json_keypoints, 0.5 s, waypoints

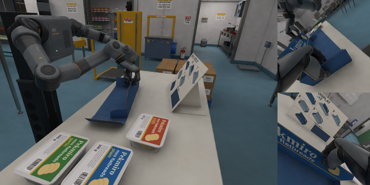R 575 -85 143, 2 0 -100, 100 -4 2, 0, tips 13 40 122, 24 52 124, 6 54 124, -13 55 121. L 486 187 42, 1 -14 -99, 0 99 -14, 27, tips 16 -23 124, 25 -66 124, 6 -68 124, -14 -64 121. Base. Camera 716 -943 476, -11 90 -42, 99 13 3
{"right": {"points": [572.6, -84.2, 262.5, 565.2, -84.4, 142.3, 585.1, -85.1, 142.7], "thumb": [13.1, 40.1, 122.1], "index": [24.0, 52.5, 124.1], "middle": [5.6, 53.8, 123.5], "ring": [-13.2, 54.6, 121.0]}, "left": {"points": [485.0, 204.0, 161.2, 485.9, 210.9, 39.1, 485.9, 163.9, 45.6], "thumb": [16.2, -23.2, 123.5], "index": [25.3, -66.2, 124.0], "middle": [5.6, -68.0, 124.1], "ring": [-14.1, -64.2, 120.9]}, "base": [0.0, 0.0, 0.000]}

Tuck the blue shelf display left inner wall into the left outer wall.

{"right": {"points": [573.6, -80.4, 249.4, 563.8, -80.3, 129.4, 583.8, -80.9, 129.4], "thumb": [21.1, 72.0, 105.7], "index": [22.9, 34.4, 115.7], "middle": [5.6, 45.4, 119.6], "ring": [-13.1, 49.7, 119.1]}, "left": {"points": [486.2, 192.2, 142.3, 486.7, 206.1, 22.3, 486.7, 177.5, 22.4], "thumb": [18.0, -37.6, 120.2], "index": [25.2, -62.6, 123.1], "middle": [5.6, -66.9, 124.1], "ring": [-14.1, -62.3, 119.9]}}
